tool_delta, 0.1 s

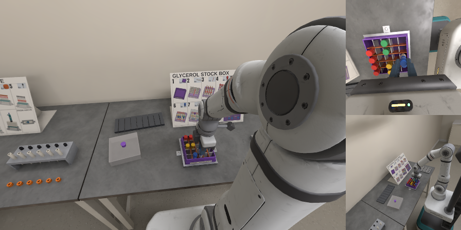R 123 543 365, 0 100 -1, 11 -1 -99, 18. Base. Camera 1439, 0 68 73, 100 0 0

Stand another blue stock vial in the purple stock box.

R500500524500500500495
